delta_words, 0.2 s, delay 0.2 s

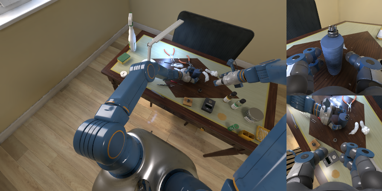R 416 539 399, -22 87 45, 90 0 43, 25, tips 0 -25 116, 15 23 117, -15 23 117. L 369 709 570, 95 24 19, 20 0 -98, 51, tips 0 37 115, 15 -37 117, -15 -37 117. Camera 753, 0 87 49, 100 0 0

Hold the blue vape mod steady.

R right 0 open 1t500500500i500501500m500501500 L right 5 down 2 away 2 tipaway 0 open 1t500501501i500502500m500502500
